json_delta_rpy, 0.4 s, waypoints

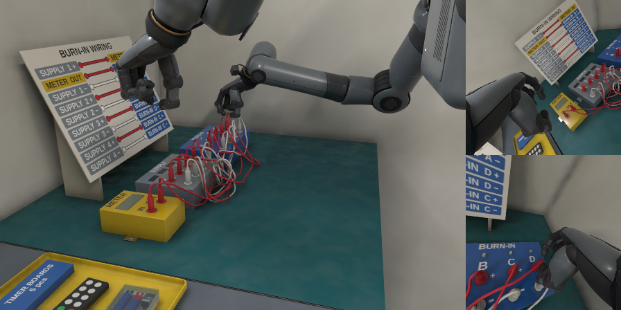R 610 -410 92, 11 11 -99, 77 -63 1, 6, tips 18 31 108, 25 62 109, 6 44 75, -13 40 67. L 565 153 258, -1 -10 -99, -96 28 -2, 11, tips 17 -27 108, 26 -66 109, 6 -43 74, -13 -40 66. Base. Camera 252 762 424, 26 -90 -35, -96 -28 0

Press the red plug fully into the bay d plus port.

{"right": {"position": {"x": 2.7, "y": 1.6, "z": -10.5}, "rotation": {"roll": 0.0, "pitch": -0.1, "yaw": 0.0}, "thumb": {"thumb_x": 0.0, "thumb_y": -0.2, "thumb_z": 0.1}, "index": {"index_x": -0.1, "index_y": 0.1, "index_z": 0.1}, "middle": {"middle_x": 0.0, "middle_y": 0.0, "middle_z": 0.1}, "ring": {"ring_x": 0.0, "ring_y": 0.0, "ring_z": 0.1}}, "left": {"position": {"x": -0.1, "y": 0.0, "z": 0.0}, "thumb": {"thumb_x": 0.0, "thumb_y": 0.4, "thumb_z": -0.4}, "index": {"index_x": -0.2, "index_y": 0.4, "index_z": -0.1}, "middle": {"middle_x": 0.0, "middle_y": 0.0, "middle_z": -0.5}, "ring": {"ring_x": -0.1, "ring_y": -0.1, "ring_z": -0.1}}}
